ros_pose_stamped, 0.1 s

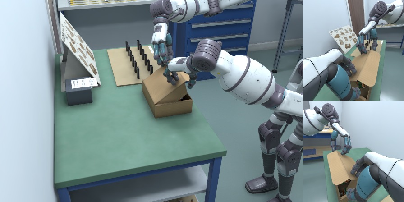R 697 -130 1034, -21 30 -93, 68 73 8, 48, tips 21 24 153, 33 92 154, 9 93 155. L 701 81 1032, -22 -30 -93, -68 73 -8, 48, tips 21 -24 153, 34 -92 154, 9 -92 154. Base. Camera 1107 1102 1656, -22 -81 -55, -96 26 0
right_pose: {position: {x: 0.6968, y: -0.1302, z: 1.0340}, orientation: {x: -0.354, y: -0.917, z: -0.103, w: 0.156}}
right_gripper: {position: 0.0480}
right_thumb: {thumb_x: 0.0212, thumb_y: 0.0238, thumb_z: 0.1531}
right_index: {index_x: 0.0332, index_y: 0.0919, index_z: 0.1544}
right_middle: {middle_x: 0.0093, middle_y: 0.0925, middle_z: 0.1546}
left_pose: {position: {x: 0.7007, y: 0.0814, z: 1.0323}, orientation: {x: 0.352, y: -0.917, z: 0.103, w: 0.158}}
left_gripper: {position: 0.0475}
left_thumb: {thumb_x: 0.0212, thumb_y: -0.0241, thumb_z: 0.1528}
left_index: {index_x: 0.0339, index_y: -0.0917, index_z: 0.1542}
left_middle: {middle_x: 0.0091, middle_y: -0.0924, middle_z: 0.1544}
base: {forward: 0.0000, left: 0.0000, turn_left: 0.000}

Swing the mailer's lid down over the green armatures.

right_pose: {position: {x: 0.6942, y: -0.1320, z: 1.0414}, orientation: {x: -0.396, y: -0.893, z: -0.060, w: 0.206}}
right_thumb: {thumb_x: 0.0209, thumb_y: 0.0240, thumb_z: 0.1531}
right_index: {index_x: 0.0332, index_y: 0.0916, index_z: 0.1544}
right_middle: {middle_x: 0.0093, middle_y: 0.0926, middle_z: 0.1546}
left_pose: {position: {x: 0.6961, y: 0.0831, z: 1.0397}, orientation: {x: 0.394, y: -0.893, z: 0.060, w: 0.209}}
left_gripper: {position: 0.0479}
left_thumb: {thumb_x: 0.0212, thumb_y: -0.0235, thumb_z: 0.1536}
left_middle: {middle_x: 0.0090, middle_y: -0.0924, middle_z: 0.1544}
base: {forward: -0.0001, left: 0.0000, turn_left: 0.000}
